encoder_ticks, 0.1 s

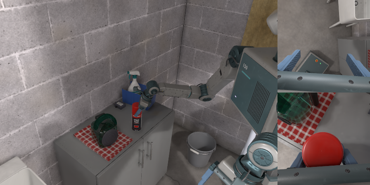R joints 3 33 102 -155 79 18, 554 -451 167, 42 -9 -90, -21 -98 0, 65. L joints 4 103 137 -90 69 84, 414 383 488, 31 -5 -95, 54 -81 22, 110. Torso joints 933. Camera 689 735 1074, -10 -84 -54, -99 10 3
2087,2419,3208,288,2946,2258,65,2092,3218,3612,1019,2828,3008,110,933

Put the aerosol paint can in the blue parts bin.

2096,2441,3244,308,2983,2277,55,2096,3210,3612,1017,2836,3008,110,933
